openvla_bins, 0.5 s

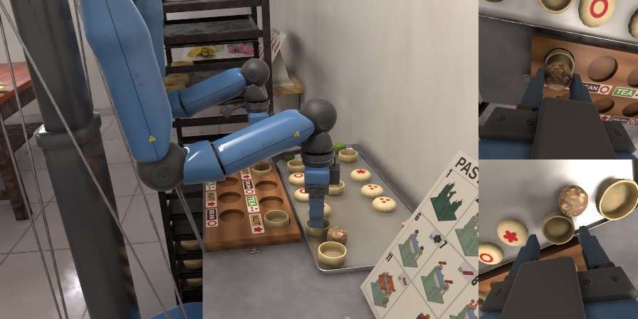R 172 118 911, 7 91 40, -20 41 -89, 65. L 58 -23 1171, 7 91 40, 6 40 -92, 41. Base. Camera 544, -7 -91 -40

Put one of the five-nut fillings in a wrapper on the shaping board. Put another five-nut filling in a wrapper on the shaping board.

131 139 132 128 128 128 168 130 142 134 129 128 128 105 128 128 128
